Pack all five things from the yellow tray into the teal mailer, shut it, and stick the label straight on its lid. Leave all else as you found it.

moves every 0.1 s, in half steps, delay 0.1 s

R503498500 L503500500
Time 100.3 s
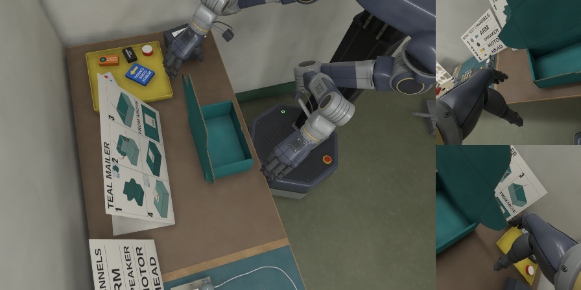C565 R486714421500600500420500440096t515488623i521606624m504606625r487607622l472604602e520711496 L558721343500600500580500560096t515512623i521394624m504394625r487393622l472396602e588714417

R503492500 L503494500
R503480500e499482499 L503480500e499480499
R503464500e499464499 L501464499e499464499
R503452500e497454497 L503452500e497456497
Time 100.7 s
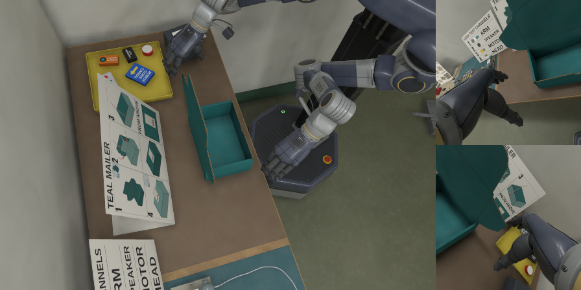C565 R486711421500600500420500440096t515488623i521606624m504606625r487607622l472604602e520710496 L558718343500600500580500560096t515512623i521394624m504394625r487393622l472396602e587713417

R504450499e494454497 L504450499e494454497
R504454499e497458497 L504456499e496456498
R503460500e501462499 L503462500e500462500
R503468500e504466502 L503468500e506466500
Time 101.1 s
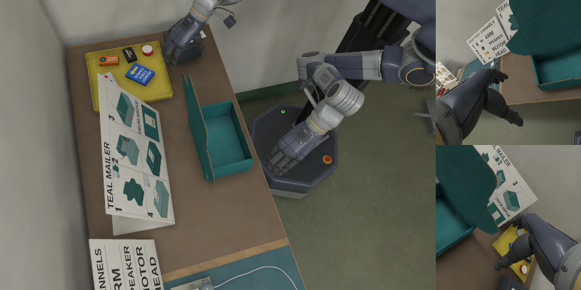C565 R486700421500600500420500441096t515488623i521606624m504606625r487607622l472604602e520700495 L558707343500600500580500560096t515512623i521394624m504394625r487393622l472396602e586703417

R503482500e506478503 L503482500e508478503
hold
hold
hold
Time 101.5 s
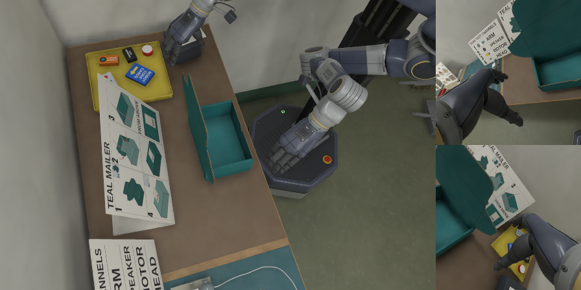C565 R486698421500600500420500440096t515488623i521606624m504606625r487607622l472604602e521695496 L558704343500600500580500559096t515512623i521394624m504394625r487393622l472396602e588698417

hold
hold
Re505516482
Re513536458
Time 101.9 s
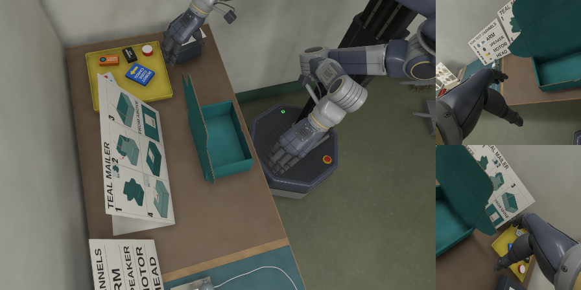C565 R486697421500600500420500441096t515488623i521606624m504606625r487607622l472604602e521695496 L558704343500600500580500560096t515512623i521394624m504394625r487393622l472396602e588698417

Re518544446
Re520540441
Re521536443
Re521530443
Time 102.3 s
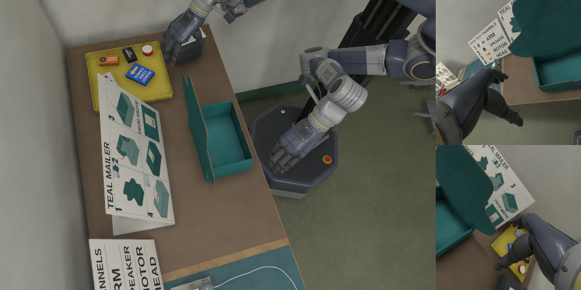C565 R486697421501600500420500440096t515488623i521606624m504606625r487607622l472604602e524704485 L558704343500600500580500560096t515512623i521394624m504394625r487393622l472396602e587698417

Re521526443
Re521522443
Re522518444
Re521512451
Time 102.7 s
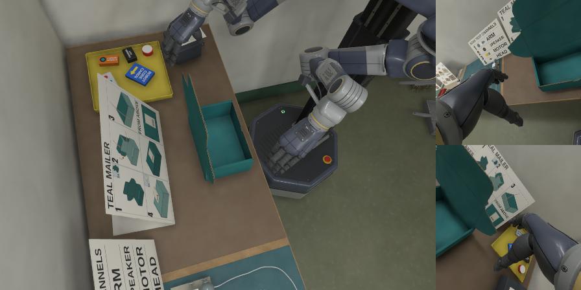C565 R486697421501600500420500440096t515488623i521606624m504606625r487607622l472604602e529710473 L558704343500600500580500560096t515512623i521394624m504394625r487393622l472396602e588698417

hold
hold
hold
hold
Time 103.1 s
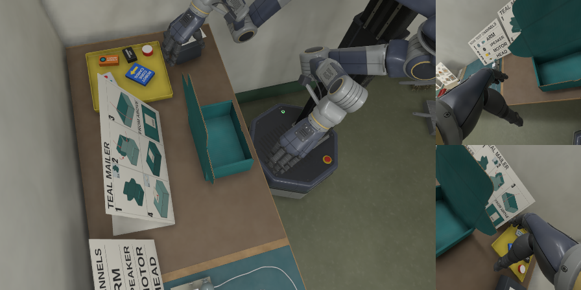C565 R486697421500600500420500440096t515488623i521606624m504606625r487607622l472604602e532711467 L558704343500600500580500560096t515512623i521394624m504394625r487393622l472396602e588698417

Ri501500500r500495501
Rm501500500r500472499l501485506
Ri502500500m502500500r501440477l505454502
Rr502443452l507438477
Rr505469448l506455454
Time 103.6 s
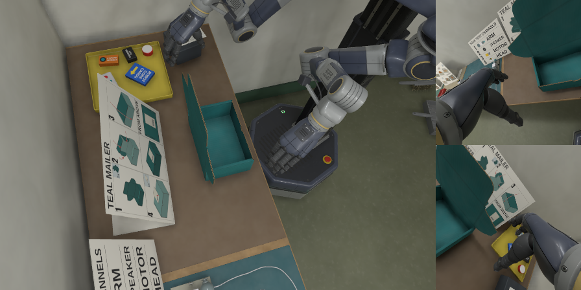C565 R486697421500600500420500440096t515488623i522605624m505606625r485571618l473583609e532711467 L558704343500600500580500560096t515512623i521394624m504394625r487393622l472396602e588698417

Rr502494470l504484459
Rr500500493l500499480
Rr500500498l501500497
R500502503500502500500t500506501i500490501m500493500r500500498l501500497 L504502496500502503500
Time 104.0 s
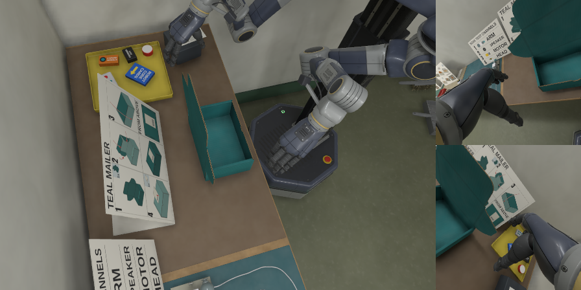C565 R486697421500600500420500440096t515488623i523606624m506606625r490540568l478539562e532711467 L558704343500600500580500560096t515512623i521394624m504394625r487393622l472396602e588698417

R494508511500508503500t500512501i500485501m500488500 L509506489498504507500
R485516522500514503500t500512501i501487500m500488500l500501498 L517512477497508511500
R474526537498524504500t500506500i501496500m500490500 L529520463494514517500
R465538548498532507500t500505500i500498500m500495500 L536528451492518524500
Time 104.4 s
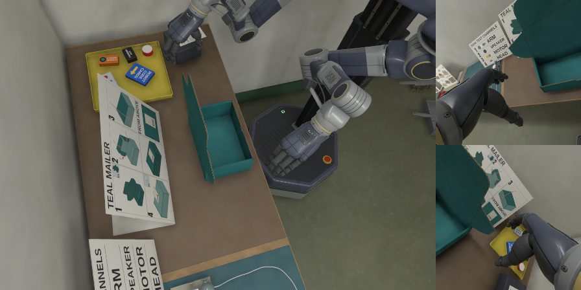C565 R484699423499600500416499445079t515499624i523591625m506595625r490540566l479539560e534713468 L559706341496600498582504557096t515512623i521394624m504394625r487393622l472396602e588699415

R462542553498534507500i500498500m501500500 L539530445492520527500
R459542556498536507500t500509501i500495500m500498500r500500498l500500499 L539532442492520527500e500520443
R459544556500538508500t500502500i500499500m500499500r500500499l501500500 L539534442489520526500e500516441
R459544556500538508500i500501500l501500500 L539532442489520526500
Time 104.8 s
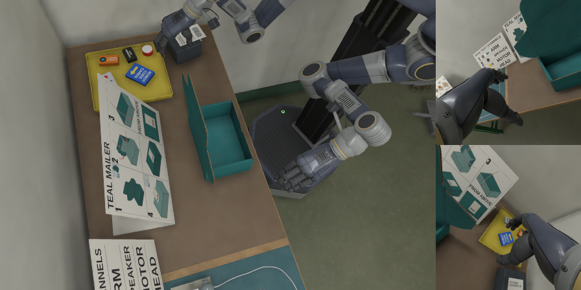C565 R475709435495600499405495469070t515505625i524588625m506591625r490540566l479539559e541719472 L567712329477597494587523543096t515512623i521394624m504394625r487393622l472396602e589705405

R459544556500536508500r500500501 L539532442490520528500
R459542556500536508500 L541532441490520528500
R461540552498534507500 L541532441490520528500
R467536547500530506500 L539532442490520528500
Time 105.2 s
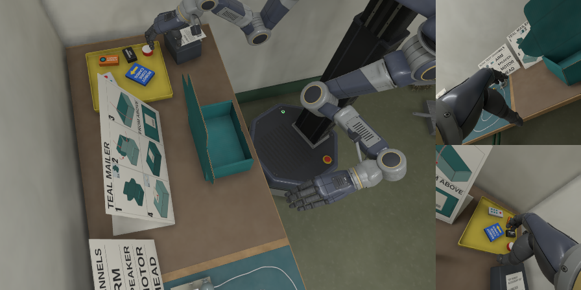C565 R465719447489599501401489496069t515505624i524589625m506590625r490540566l479539559e548722474 L574720316457590491586544526096t515512623i521394624m504394625r487393622l472396602e591709388

R477526534500522506500 L536532445490520525500e542520424
R486514521500514503500 L532528452492516521500e551524437
L526520466495512515500e540516458
R500498503 L515510481495506510500e525508474
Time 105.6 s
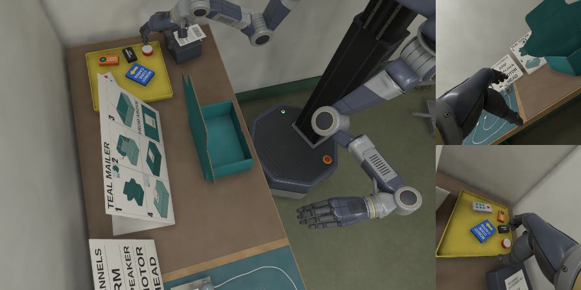C565 R459725455487599502402486514069t515505624i524589625m506590625r490540566l479539559e550723475 L581726304440579494579561510096t515512623i521394624m504394625r487393622l472396602e600713372

L507504493498502504500
hold
hold
hold
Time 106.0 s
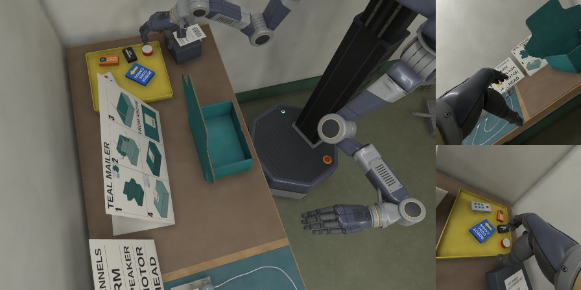C565 R458725455486599502402486514069t515505624i524589625m506590625r490540566l479539559e550723475 L583728301436576494576564507096t515512623i521394624m504394625r487393622l472396602e603714368

hold
hold
R503498500
L503498503
hold
R503498503
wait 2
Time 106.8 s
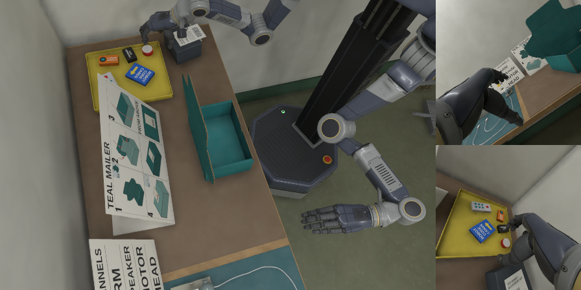C565 R458725455486599502402486514069t515505624i524589625m506590625r490540566l479539559e550723475 L583728301436577494576564507096t515512623i521394624m504394625r487393622l472396602e603714369

Le515512505
Le535526511
L503498500e546530515
Le548528513
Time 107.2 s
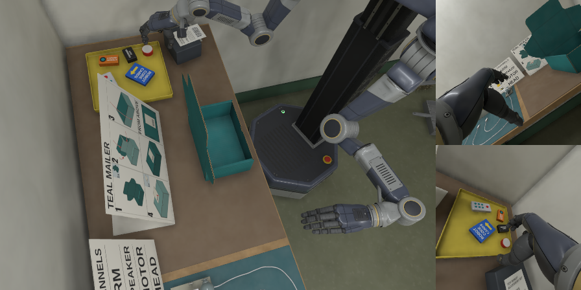C565 R458725455486599502402486514069t515505624i524589625m506590625r490540566l479539559e550723475 L583728301436577494576564507096t515512623i521394624m504394625r487393622l472396602e607717370

Le548526511
Le548522511
Le545518508
Le542516508
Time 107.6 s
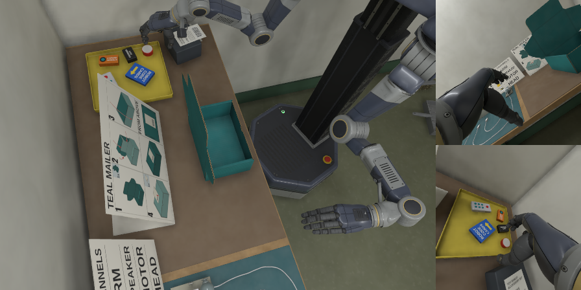C565 R458725455486599502402486514069t515505624i524589625m506590625r490540566l479539559e550723475 L583728301436577495576564507096t515512623i521394624m504394625r487393622l472396602e618723373

Le538514506
hold
hold
hold
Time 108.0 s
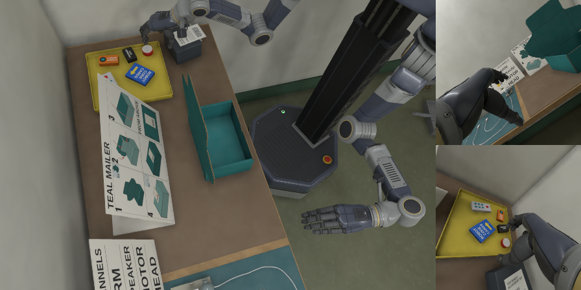C565 R459725455486599502402486514069t515505624i524589625m506590625r490540566l479539559e550723475 L583728301436577494576564507096t515512623i521394624m504394625r487393622l472396602e625726374

B501500500
B508496496
B521490490
B533485485
R489508499500500500500 B538483482
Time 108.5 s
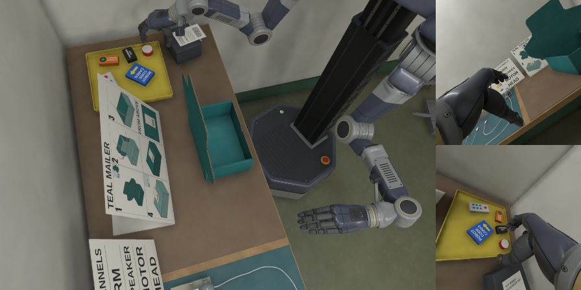C565 R456723457486599503402485516070t515505624i524589625m506590625r490540566l479539559e546723475 L578727301435576495576565506096t515512623i521394624m504394625r487393622l472396602e619726373

B536483483
B527487488
B513494494
hold
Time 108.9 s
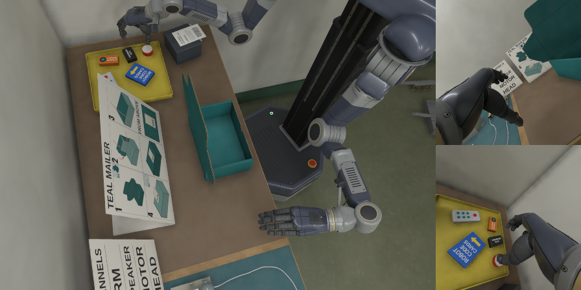C565 R437726461487599503403486520070t515505624i524589625m506590625r490540566l479539559e531723476 L552728300436577499577564502096t515512623i521394624m504394625r487393622l472396602e600726370

hold
hold
hold
hold
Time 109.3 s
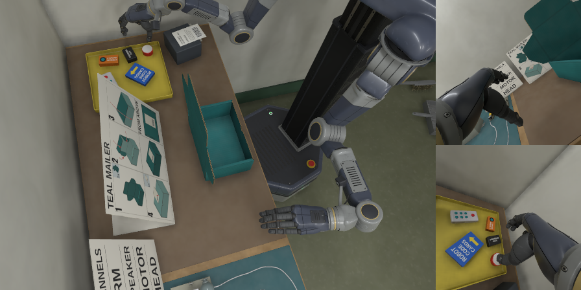C565 R439724462485599503403485521070t515505624i524589625m506590625r490540566l479539559e531724476 L554727301435576498576565502096t515512623i521394624m504394625r487393622l472396602e599726370

hold
hold
hold
hold
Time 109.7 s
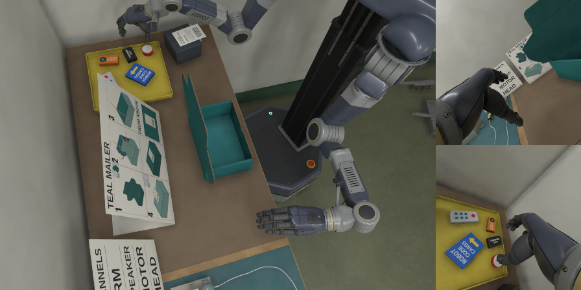C565 R438725462486599503403486521070t515505624i524589625m506590625r490540566l479539559e531723476 L552728300436577499577564502096t515512623i521394624m504394625r487393622l472396602e599726370

R501502499500494500500t500498500i500503500m500502500
R499506496501488499500t500493500i500508500m500507500
R502508493500480497500t500493500i500507500m500506500
R503510489500472497500
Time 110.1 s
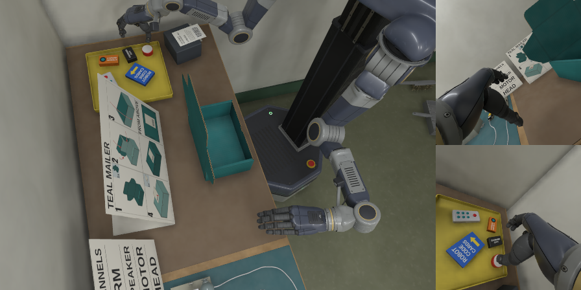C565 R438725462486599503402486516075t515502624i524593625m506593625r490540566l479539559e531724476 L553728300436577499577564502096t515512623i521394624m504394625r487393622l472396602e599726370

R502514487501466499500
R501516489502466496500
R502516487502466496500
R501514486502464496500
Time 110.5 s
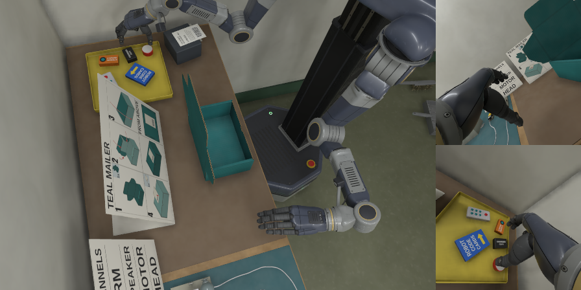C565 R438729459488599501401489492084t515497624i524596625m506596625r490540566l479539559e532724478 L553728300436577499576564502096t515512623i521394624m504394625r487393622l472396602e599726370

R501514486500464497500
R502514487500464497500
R502516487502466496500
R501514486502466496500
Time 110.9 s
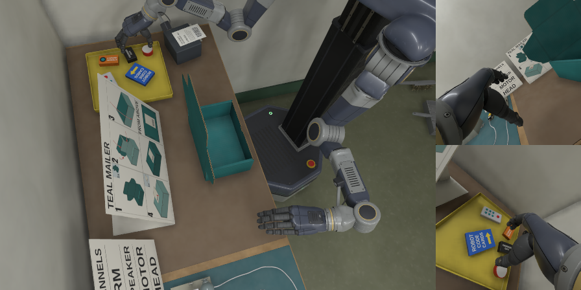C565 R438732455491600499407492465084t515497624i524596625m506596625r490540566l479539559e531723479 L553728300436577499577564502096t515512623i521394624m504394625r487393622l472396602e599726370

R501514486500464497500
R502516487502464496500
R502516487502466496500
R502514487502466496500
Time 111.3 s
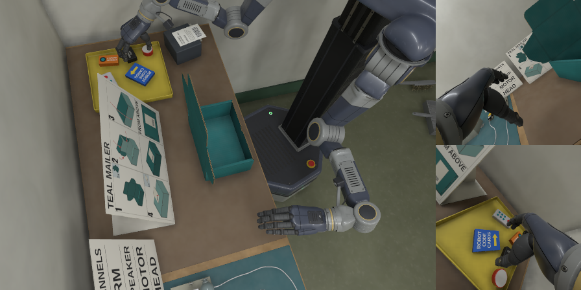C565 R438736452495600499419495441084t515497624i524596625m506596625r490540566l479539559e528722481 L553728300436577499577564502096t515512623i521394624m504394625r487393622l472396602e599726370

R501514486500464497500
R501516486500464497500
R502514487502468496500
R502512487502470496500
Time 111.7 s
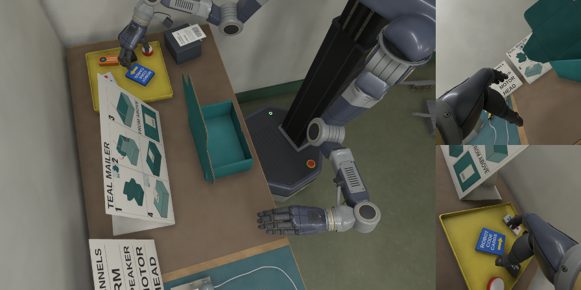C565 R438740449498600499438498421084t515497624i524596625m506596625r490540566l479539559e523719482 L553728300436577499577564502096t515512623i521394624m504394625r487393622l472396602e599726370

R502510490500476497500
R502504496500486500500
R503502497500494500500
hold
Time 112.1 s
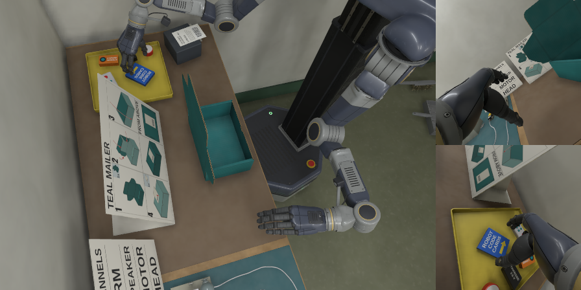C565 R438742447500600500453500412084t515497624i524596625m506596625r490540566l479539559e519716483 L553728300436577499577564502096t515512623i521394624m504394625r487393622l472396602e599726370

hold
R501498501500500500500
R501500501
R501516501
R501534499
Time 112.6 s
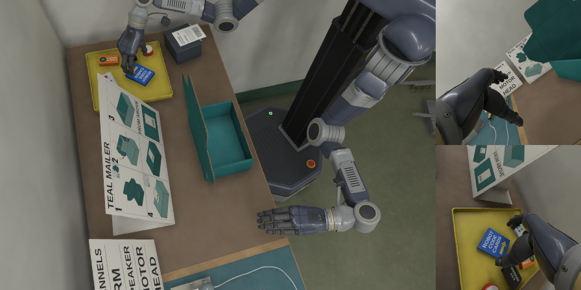C565 R438743447500600500454500411084t515497624i524596625m506596625r490540566l479539559e519716483 L553728300436577499577564502096t515512623i521394624m504394625r487393622l472396602e599726370

R501546499
R501552499
R503546500
R503536500
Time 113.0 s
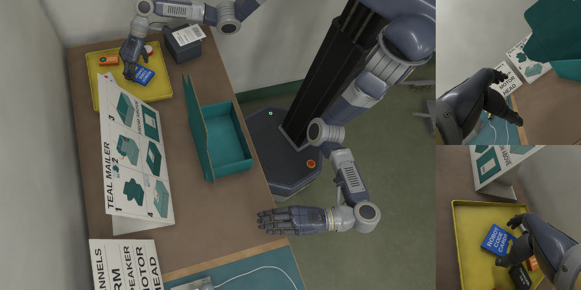C565 R438753446500600500454500411084t515497624i524596625m506596625r490540566l479539559e521718482 L553728300436577499577564502096t515512623i521394624m504394625r487393622l472396602e599726370

R503526500
R503516500
R501506501
hold
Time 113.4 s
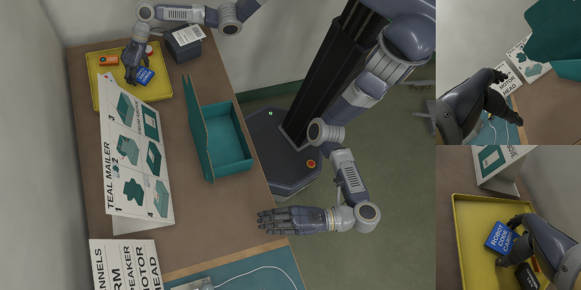C565 R438758446500600500454500411084t515497624i524596625m506596625r490540566l479539559e522719481 L553728300436577498577564502096t515512623i521394624m504394625r487393622l472396602e599726370

hold
Rm500501500
R503500500t500505500i500496500m500496500
R503498500i500495500m500495500
R501496501t500505500i500495500m500494500
R501496501t500505500i500495500m500494500
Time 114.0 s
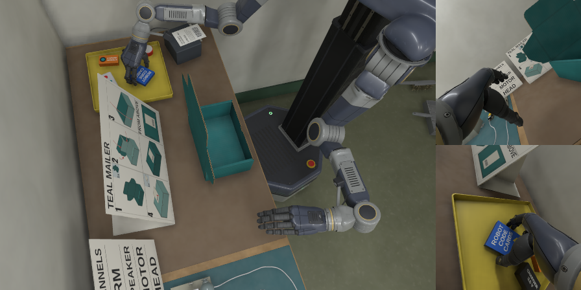C565 R439758446500600499454499411077t515501624i524593625m506594625r490540566l479539559e523719481 L553728300436577499577564502096t515512623i521394624m504394625r487393622l472396602e599726370

Rt500505500i500495500m500495500
Rt500505500i500495500m500495500
Rt499500500i500499500m500499500
R500496500t500505500i500498500m500498500r500500499
R500484500t500512500i499496500m500496500r500500497l500500498
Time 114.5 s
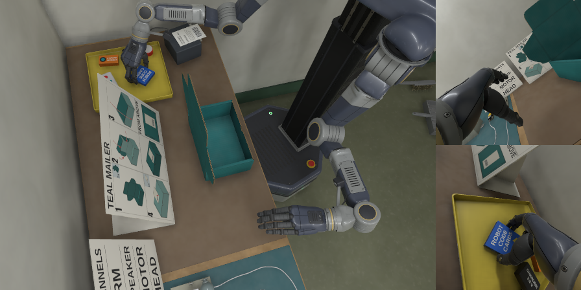C565 R439758446500600500454500411068t515505624i524588625m506588625r490540566l479539559e522719481 L553728300436577498577564502096t515512623i521394624m504394625r487393622l472396602e599726370

R503470500t501517499i499493500m500493499
R510452499r500500497l500500497
R522442494500504500500i500491500m500491499r500500497e504500507
R545446484500508500500l501500498
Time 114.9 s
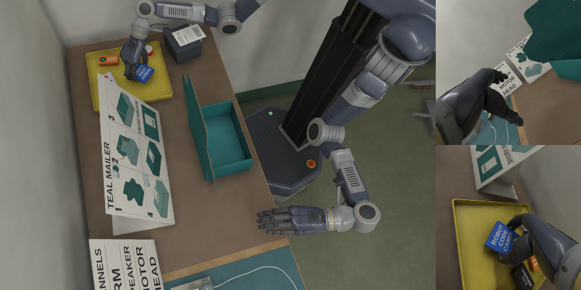C565 R439752446500600500454500411065t515507624i523588625m506588625r490540563l479539557e522718482 L553728300436577498577564502096t515512623i521394624m504394625r487393622l472396602e599726370

R569458475500512500500r500500497l501501498
R586470467500516500500l500501498
R595476462501518499500r500500497l500500498
R597478460500518497500l500500498
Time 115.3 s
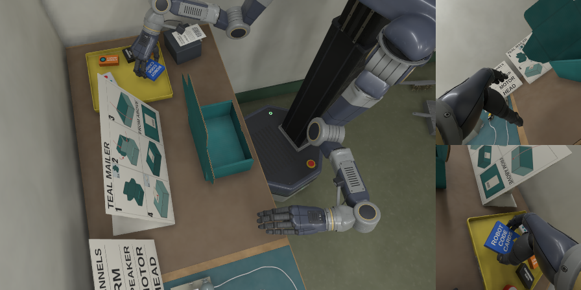C565 R453742441499600500446499416065t515507624i524587625m506587625r491540560l479540554e532723481 L553728300436577498577564502096t515512623i521394624m504394625r487393622l472396602e599725370

R598478462499518499500
R598480462500518500500t501516499i499492500r499501499l500501498
R598480462500518500500
R598478462500518500500
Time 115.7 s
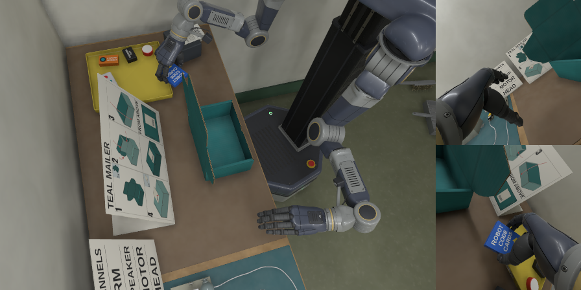C565 R474738432499600500434500425065t515507624i524587625m506587625r490540558l479540552e549729477 L553728300436577499577564502096t515512623i521394624m504394625r487393622l472396602e599725370

R595480462500518497500r500501499l500501499
R591482457500518497500
R582484450500518500500
R564488434500518500500r500502499
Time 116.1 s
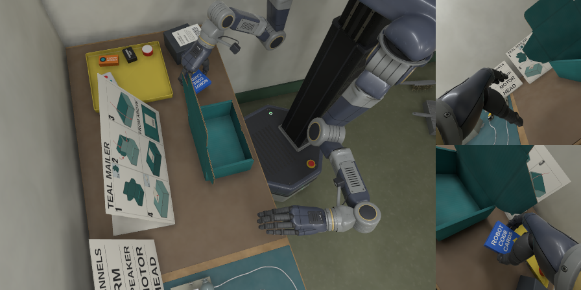C565 R495733423500600500424500435065t515507624i524587625m506587625r490541557l478542551e563730477 L553728300436577499577564502096t515512623i521394624m504394625r487393622l472396602e599725370

R549494417500518500500
R537498407499518499500
R531500401500520497500
R530498399499520499500
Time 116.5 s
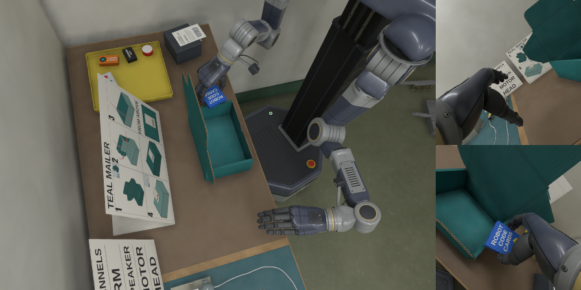C565 R507732406500600500416500446065t515507624i524587625m506587625r490543556l478542551e555729475 L553728300436577498577564502096t515512623i521394624m504394625r487393622l472396602e599725370

R530498399497518500500e411474427
R530498399499518499500e427466415
R529498401500518500500e449460406
R530498405500518500500e470458408
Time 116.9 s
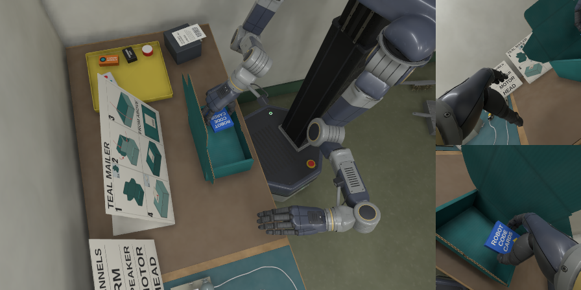C565 R514732383500600500409500459065t515507624i524587625m506587625r490543556l478542551e535724459 L553728300436577499577564502096t515512623i521394624m504394625r487393622l472396602e599726370

R527498413499516499500
R519498434497512500500
R513498461497508500500
R506498483
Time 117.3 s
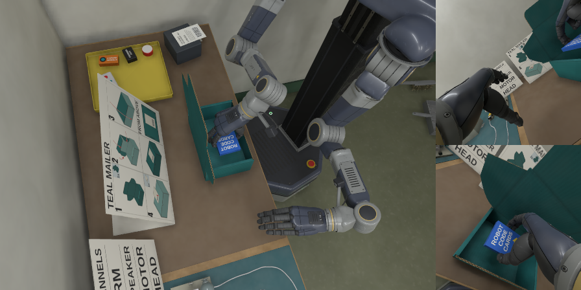C565 R519732363500600501405500470065t515507624i524587625m506587625r490543556l478542551e532715441 L553728300436577499577564502096t515512623i521394624m504394625r487393622l472396602e599726370

hold
hold
hold
hold
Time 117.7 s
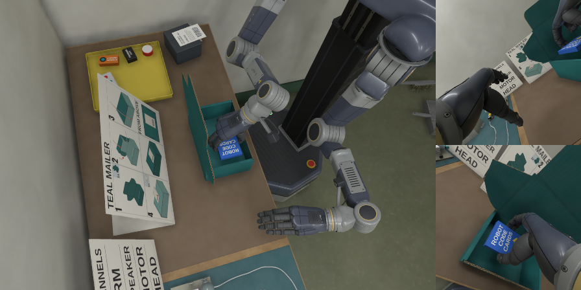C565 R520732361500600500404500472065t515507624i524587625m506587625r490543556l478542551e532714439 L553728300436577499577564502096t515512623i521394624m504394625r487393622l472396602e599726370

hold
R498498504
hold
R500500506
hold
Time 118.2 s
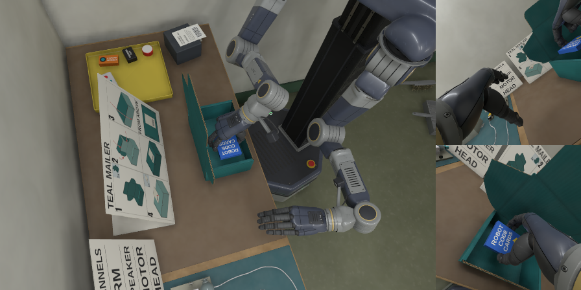C565 R520732361500600500404500472065t515507624i524587625m506587625r490543556l478542551e532714439 L553728300436577499576564502096t515512623i521394624m504394625r487393622l472396602e599726370

hold
R501498501500502500500
R501506501
R500522503
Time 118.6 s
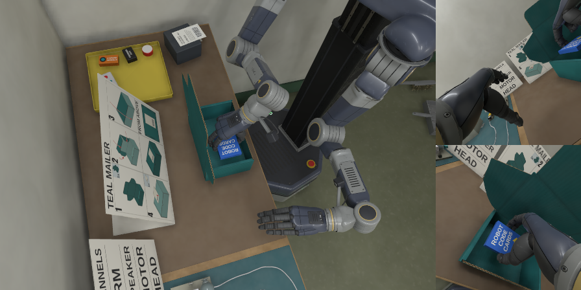C565 R520732361500600500404500472065t515507624i524587625m506587625r490543556l478542551e532714439 L553728300436577499576564502096t515512623i521394624m504394625r487393622l472396602e599726370

R500540503
R501558501
R501568501
R500570503
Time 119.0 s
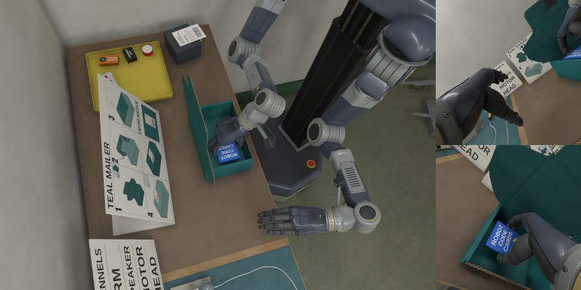C565 R520743361500600500404500472065t515507624i524587625m506587625r490543556l478542551e534717442 L553728300436577499576564502096t515512623i521394624m504394625r487393622l472396602e599726370

R500562503
R501548501
R503534503t501508500i500496500m500496500
R501520501t499500500i500500501m500499500
